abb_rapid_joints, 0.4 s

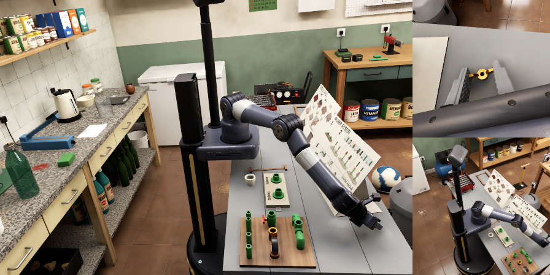R joints 52 94 25 52 62 75, 599 -439 19, 63 31 -71, 45 -89 1, 35. Torso joints 586. Base. Camera 167 -1445 914, -16 88 -44, 99 13 -10
MoveAbsJ [51.9,93.7,25.4,51.6,61.9,75.3], vmax, fine, tool0;
g_MoveTo 34.9;
Set_torso [585.6];
Set_base [0.0,0.0,0.0];

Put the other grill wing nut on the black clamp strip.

MoveAbsJ [52.2,89.1,29.2,51.1,62.9,75.6], vmax, fine, tool0;
g_MoveTo 0.4;
Set_base [0.1,-0.3,0.0];
